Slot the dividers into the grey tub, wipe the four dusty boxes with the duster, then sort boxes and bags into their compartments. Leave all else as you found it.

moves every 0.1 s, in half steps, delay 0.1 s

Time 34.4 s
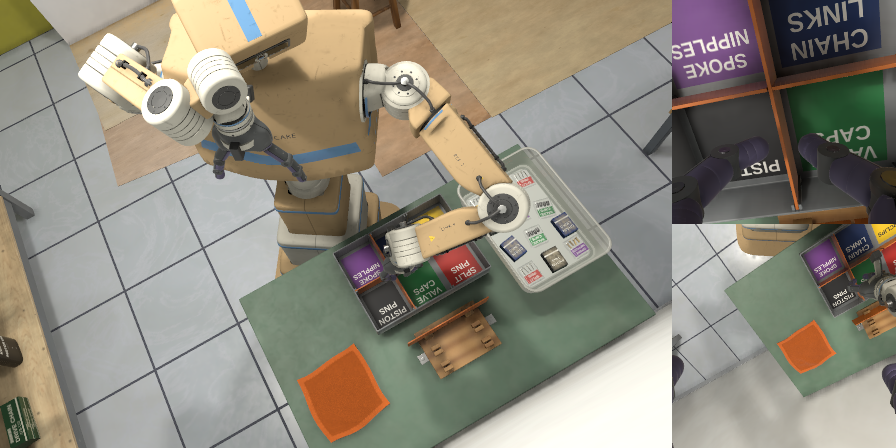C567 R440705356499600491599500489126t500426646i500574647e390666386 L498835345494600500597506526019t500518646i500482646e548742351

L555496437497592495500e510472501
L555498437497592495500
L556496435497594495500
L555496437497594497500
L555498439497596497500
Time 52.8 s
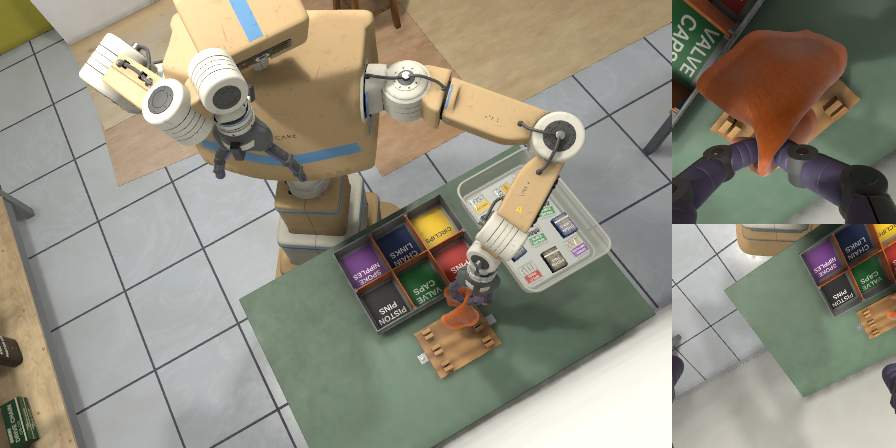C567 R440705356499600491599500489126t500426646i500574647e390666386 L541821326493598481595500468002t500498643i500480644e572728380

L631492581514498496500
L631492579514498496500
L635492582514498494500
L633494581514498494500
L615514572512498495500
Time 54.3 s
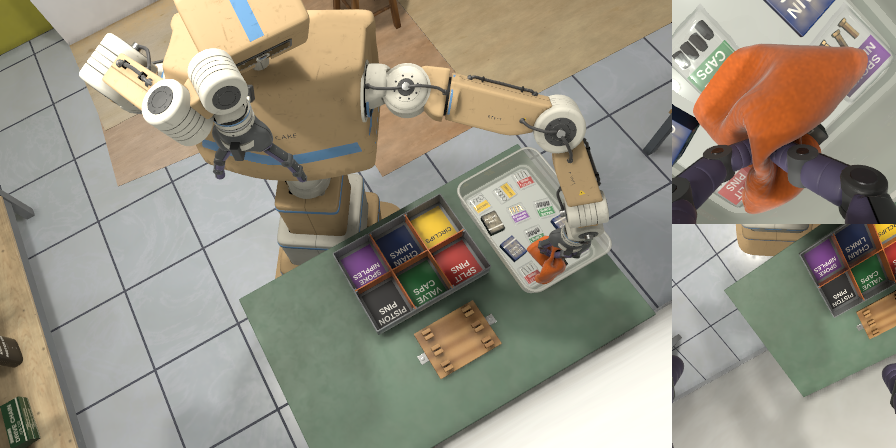C567 R440705355499600491599500489126t500426646i500574647e390666386 L597847358499600500595501470002t500498643i500480644e575734389

hold
hold
L496496501
L493496490
L490498476
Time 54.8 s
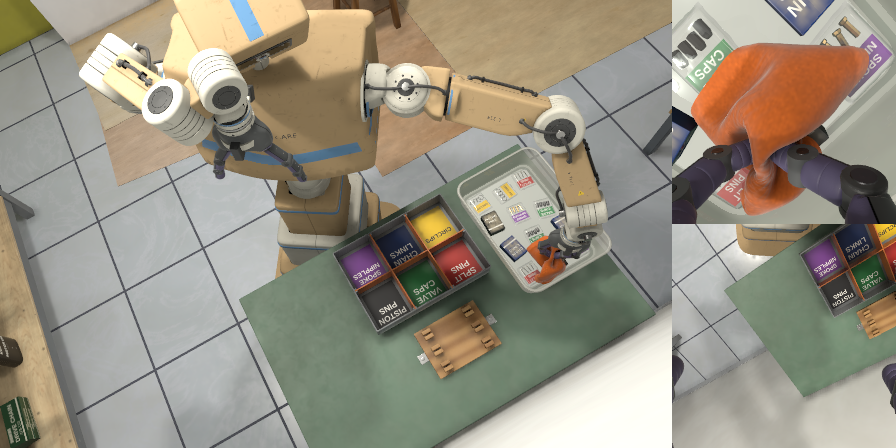C567 R440705356499600491599500489126t500426646i500574647e390666386 L597847358500600500595500470002t500498643i500480644e575734389

L503498474
L519498485
L525496507
L517496530
L500498544
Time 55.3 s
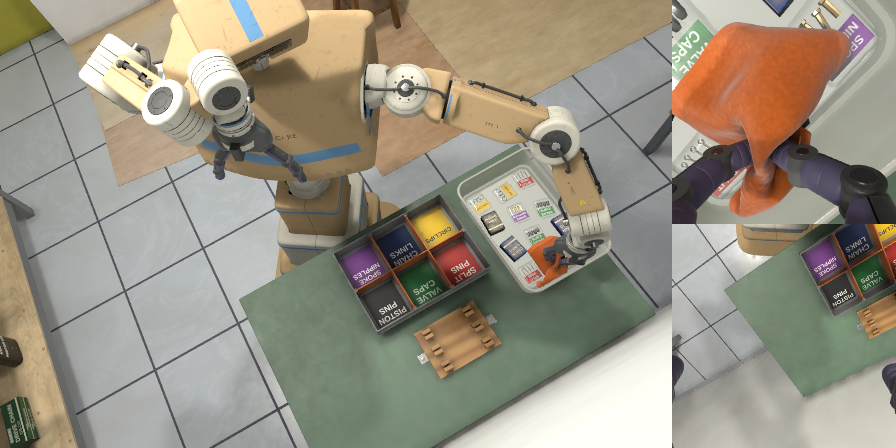C567 R440705355499600491599500489126t500426646i500574647e390666386 L601847354499600500595501470002t500498643i500480644e573736384

L482498547
L469498537
L463496521
L468496495
L478498475
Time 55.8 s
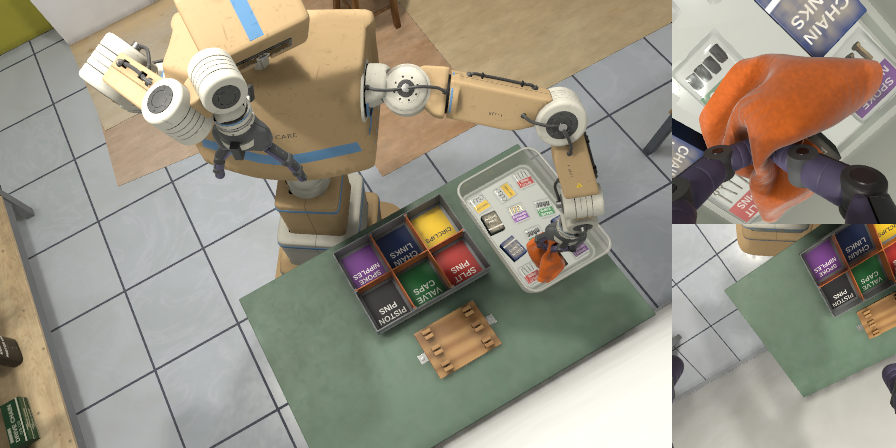C567 R440705356499600491599500489126t500426646i500574647e389666386 L595847363500600500595500470002t500498643i500480644e576733392

L496498462
L514498458
L526498468
L532498484
L526496510
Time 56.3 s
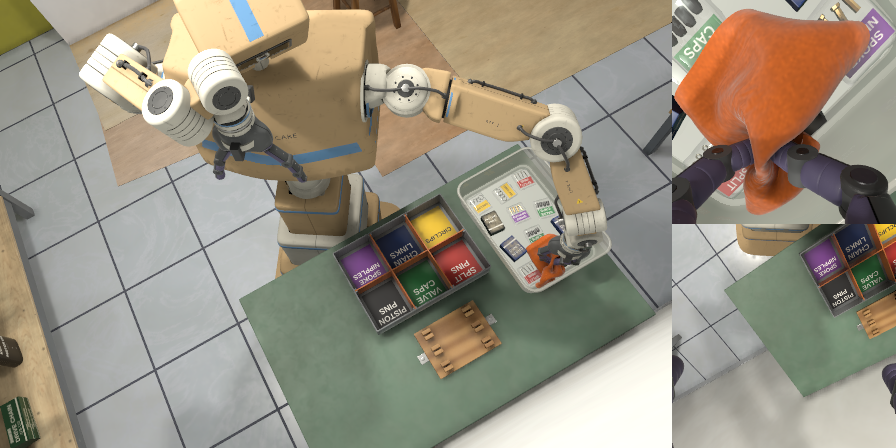C567 R440705355499600491599500489126t500426646i500574647e390666386 L598848353499600500595501470002t500498643i500480644e574736385

L517496528
L499496541
L482498547
L469498537
L463496519
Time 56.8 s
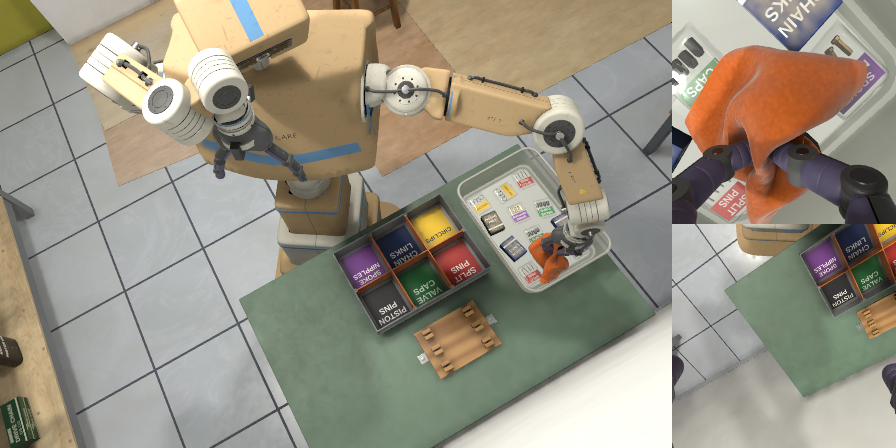C567 R440705356499600491599500489126t500426646i500574647e390666386 L599848361500600500595500470002t500498643i500480644e575735389

L468496497
L479498477
L496498462
L512496458
L526496468
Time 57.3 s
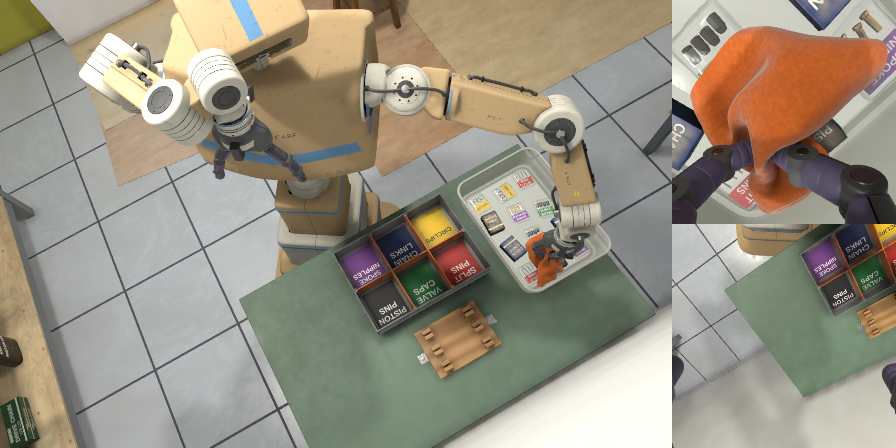C567 R440705355499600491599500489126t500426646i500574647e390666386 L595848357500600500595500470002t500498643i500480644e575734389

L532498484
L527498508
L517496528
L500496544
L482498547
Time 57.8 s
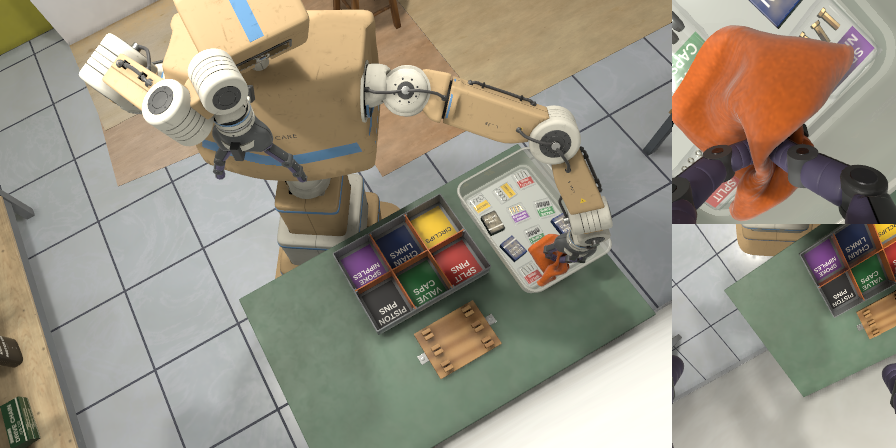C567 R440705355499600491599500489126t500426646i500574647e390666386 L601848356499600500595501470002t500498643i500480644e573737385

L469496535
L465496521
L470498498
L477498479
L486498477
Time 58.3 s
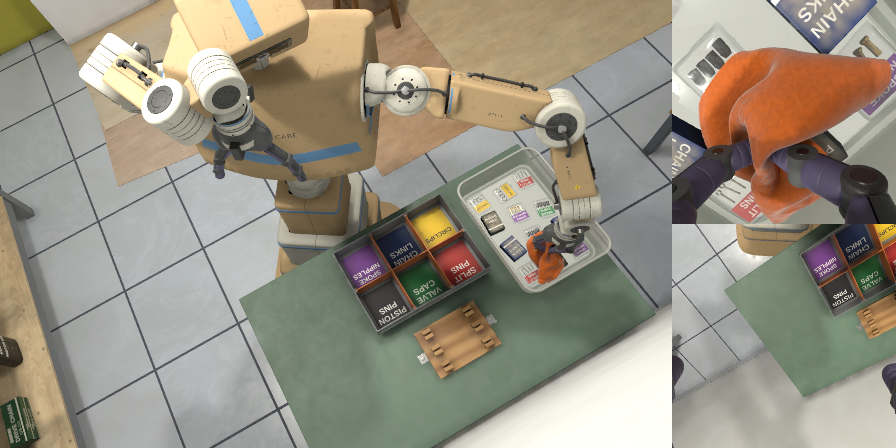C567 R440705356499600491599500489126t500426646i500574647e390666386 L594848361500600500595500470002t500498643i500480644e576733392

hold
hold
hold
hold
L500472508
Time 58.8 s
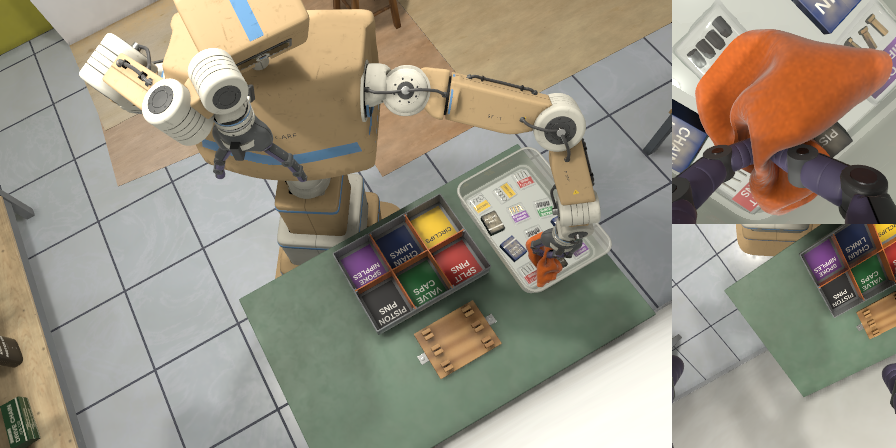C567 R440705356499600491599500489126t500426646i500574647e390666386 L594848359500600500595500470002t500498643i500480644e575734390

L504450516
L515434533
L529436552
L543456577
L550488587
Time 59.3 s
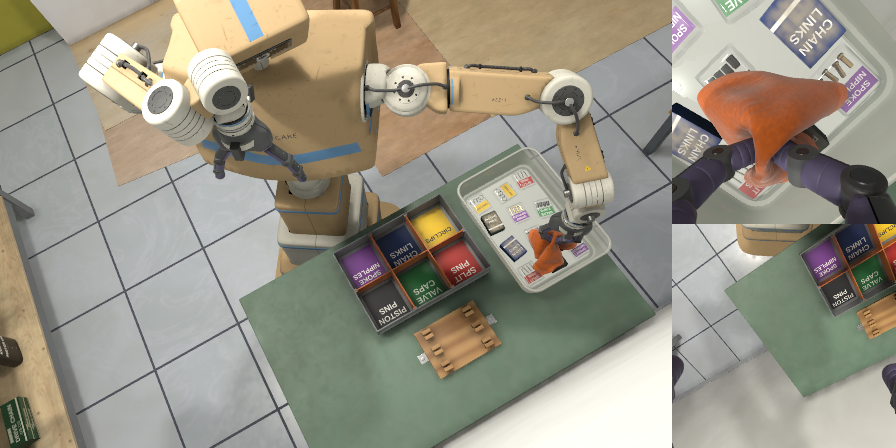C567 R440705356499600491599500489126t500426646i500574647e390666386 L598836366500600500595500470002t500498643i500480644e577727400

L543520577
L530540554
L516546532501500498500
L507542519
L502524509
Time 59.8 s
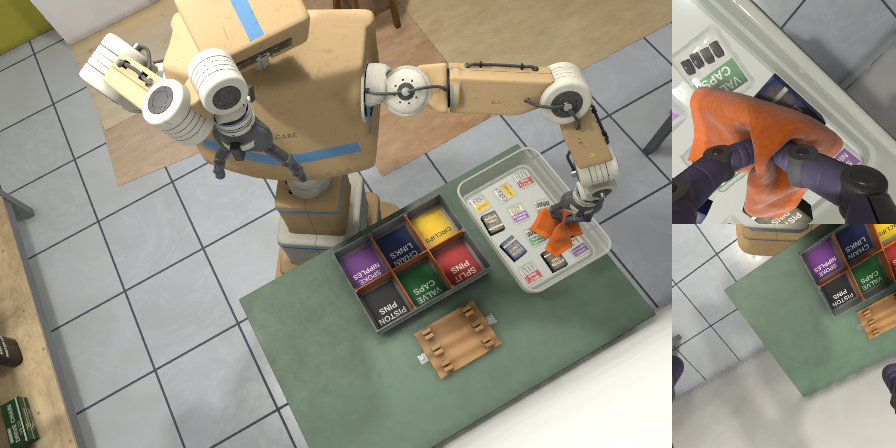C567 R440705355499600491599500489126t500426646i500574647e390666386 L607844381500600500595500470002t500498643i500480644e578728401

hold
hold
hold
L496496499
L491496487
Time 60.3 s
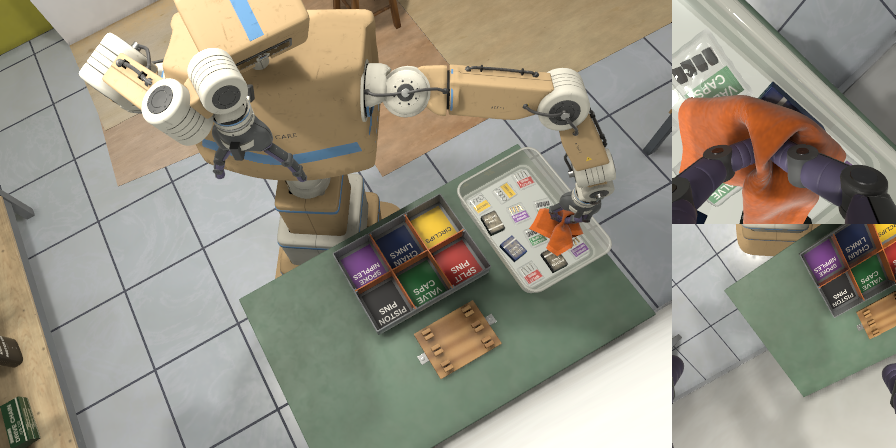C567 R440705356499600490599500489126t500426646i500574647e389666386 L608846381500600500595500470002t500498643i500480644e577730399

L491498474
L505498474
L522496488
L524496511
L514498531
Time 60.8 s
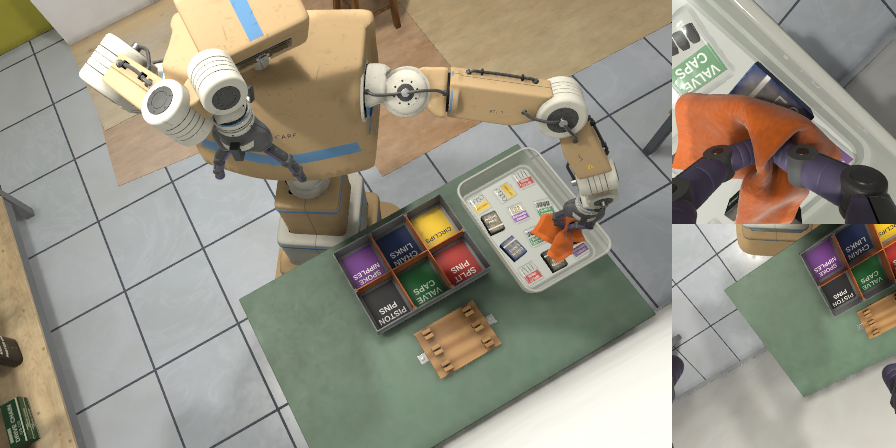C567 R440705355499600491599500489126t500426646i500574647e390666386 L610847377500600500595500470002t500498643i500480644e577732396

L498496543
L481496546
L467496534
L462496518
L469496491
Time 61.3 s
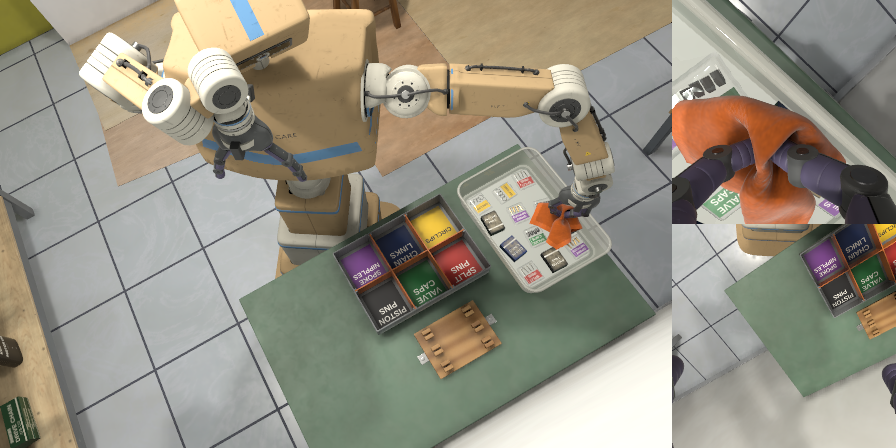C567 R440705356499600491599500489126t500426646i500574647e389666386 L607847386500600500595500470002t500498643i500480644e577729401

L480498474
L499498460
L516498459
L527496470
L533496487
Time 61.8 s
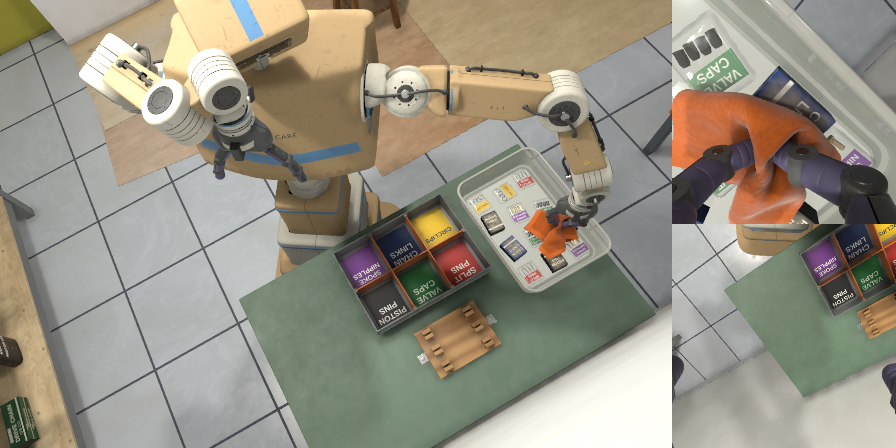C567 R440705355499600491599500489126t500426646i500574647e390666386 L606847378500600500595500470002t500498643i500480644e577730399

L526496512
L515498529
L496498543
L481496545
L467496534
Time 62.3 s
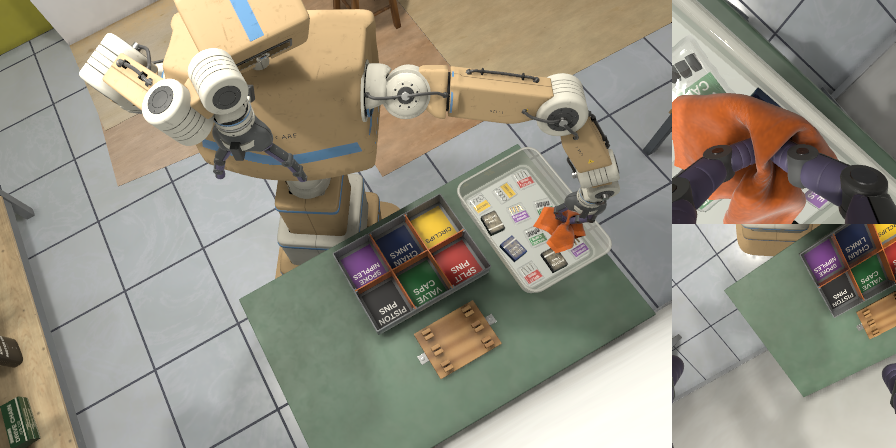C567 R440705356499600491599500489126t500426646i500574647e390666386 L610847383500600500595500470002t500498643i500480644e577731398

L463496519
L469498493
L480498474
L499498460
L516496459
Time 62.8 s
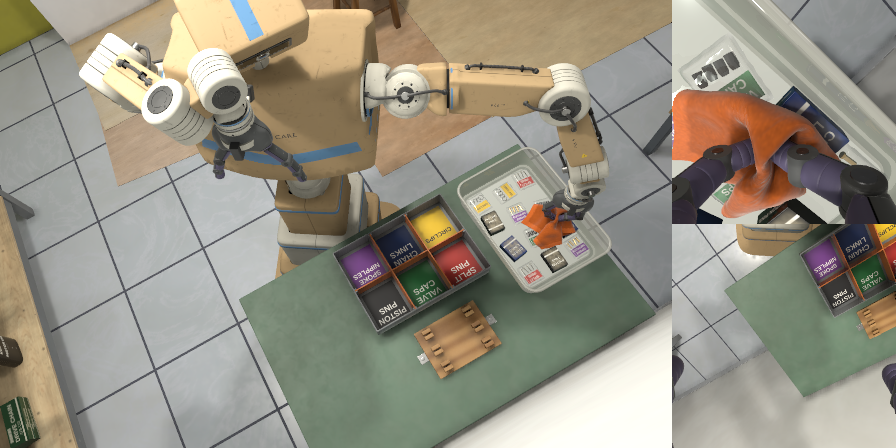C567 R440705356499600491599500489126t500426646i500574647e390666386 L604847383500600500595500470002t500498643i500480644e577728401

L528498468
L531498486
L526496512
L517496530
L496498543
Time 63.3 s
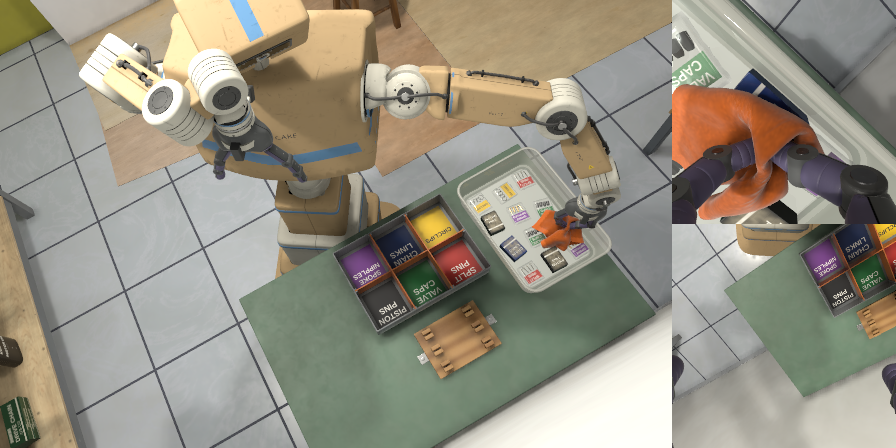C567 R440705355499600491599500489126t500426646i500574647e390666386 L611847378500600500595500470002t500498643i500480644e577733396

L481498546
L467496534
L462496516
L469498493
L480498476
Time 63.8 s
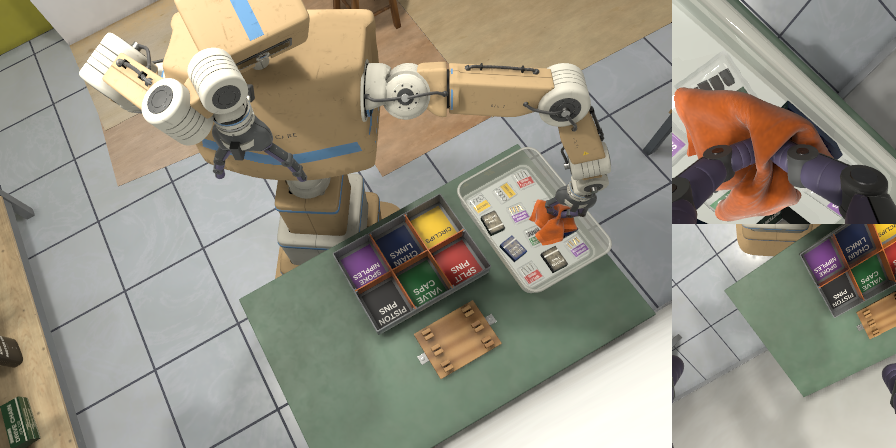C567 R440705356499600491599500489126t500426646i500574647e390666386 L605847386500600500595500470002t500498643i500480644e577728401

L489498480
hold
L498496501
hold
hold
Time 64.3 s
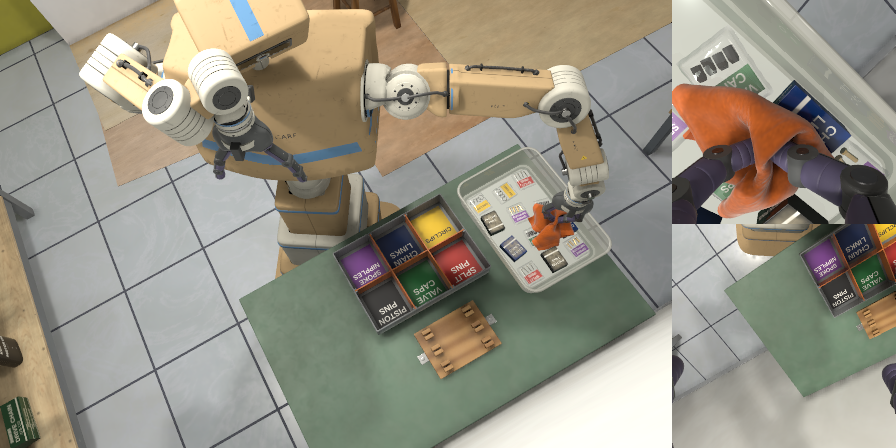C567 R440705356499600491599500489126t500426646i500574647e390666386 L604847382500600500595500470002t500498643i500480644e577728400

L492478500
L483456493
L467440484
L448440477
L427458465
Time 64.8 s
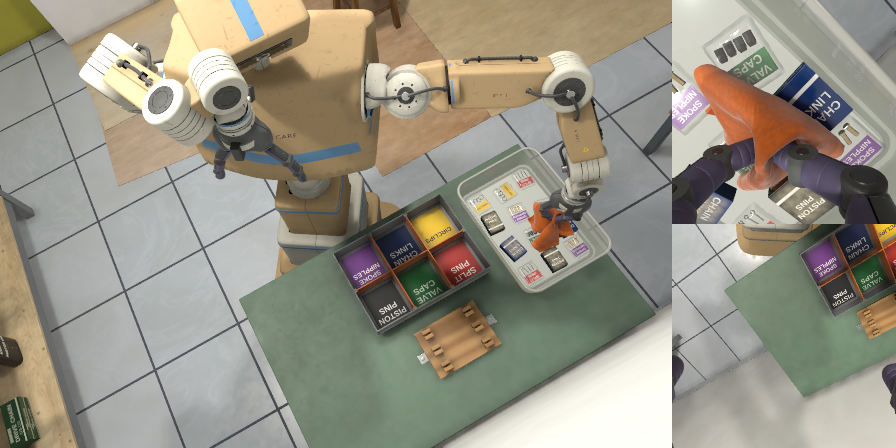C567 R440705356499600491599500489126t500426646i500574647e389666386 L599839380501600500595500470002t500498643i500480644e578723405

L411480456
L408500451499498502500
L415512455
L433528466
L454542481
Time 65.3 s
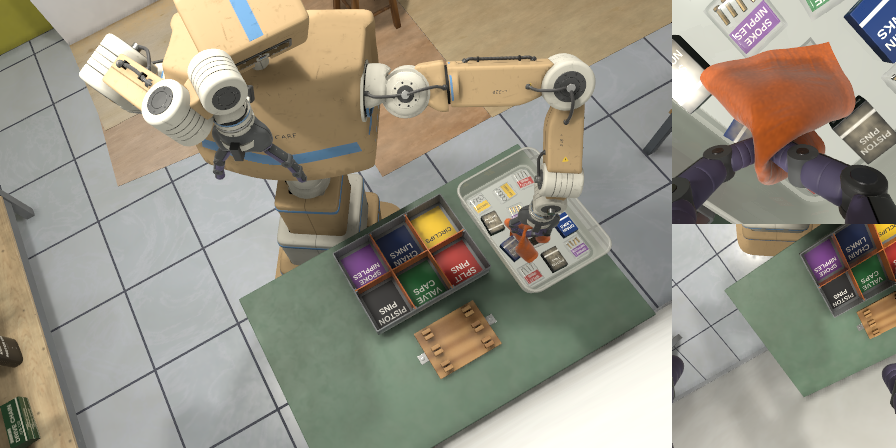C567 R440705355499600491599500489126t500426646i500574647e390666386 L578837369500600500596500471002t500498643i500480644e578722404

L472546490
L483538495
L490520497
L496504501
hold
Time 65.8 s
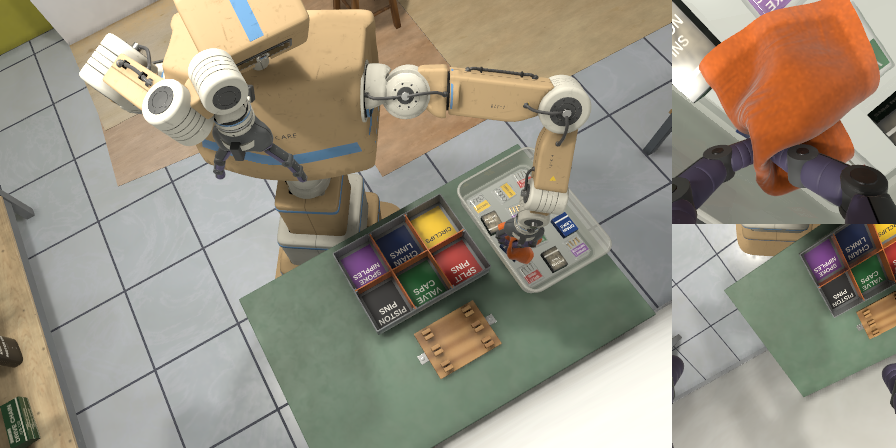C567 R440705356499600491599500489126t500426646i500574647e390666386 L572847366500600500596500471002t500498643i500480644e577729397

hold
L498498493
L494498477
L501498473
L519496485
L526496505
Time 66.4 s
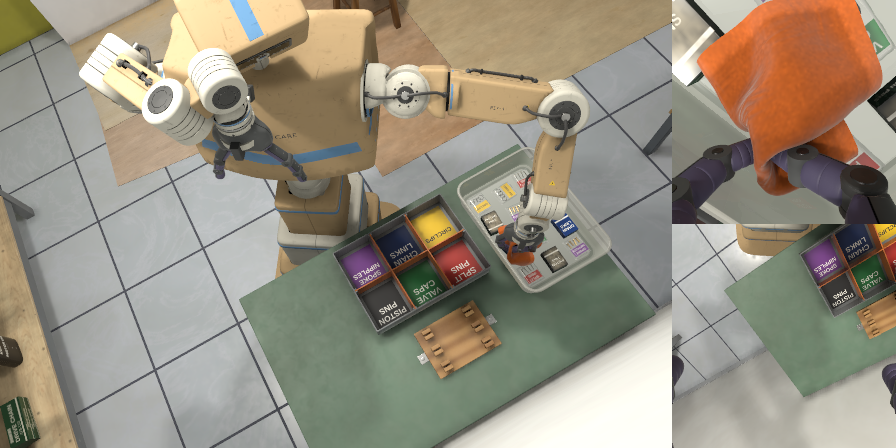C567 R440705355499600491599500489126t500426646i500574647e390666386 L572847363500600500596500471002t500498643i500480644e576731395

L518498524
L501498540
L481498545
L469498537
L461498520
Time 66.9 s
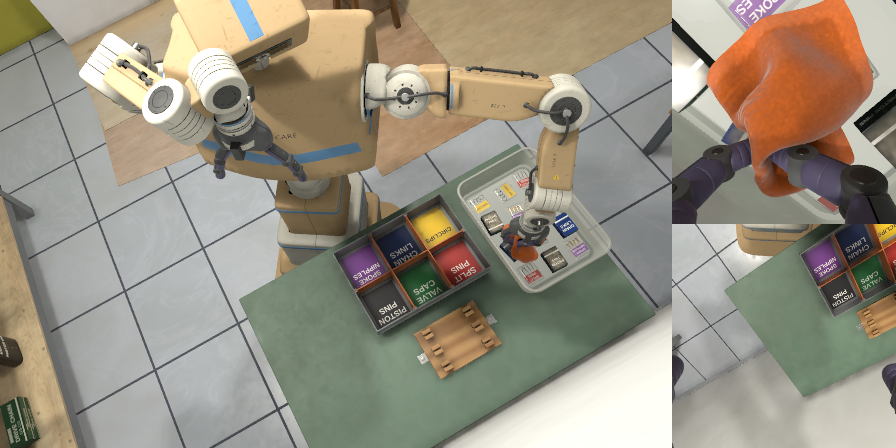C567 R440705356499600491599500489126t500426646i500574647e390666386 L575847368500600500596500471002t500498643i500480644e577729397

L465498500
L478498481
L497498466
L514498458
L527498464
